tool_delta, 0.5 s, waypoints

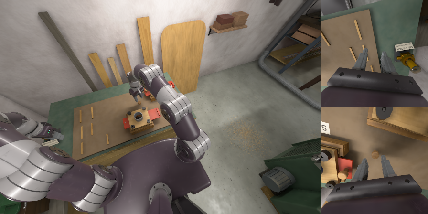R -173 684 518, -1 100 -1, -69 -1 -73, 40. L -604 624 186, 0 100 1, -100 0 -1, 40. Base. Camera 1618, 0 84 54, 100 0 0

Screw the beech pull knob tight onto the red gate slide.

R500503549500500499500 L500500500 B500500500
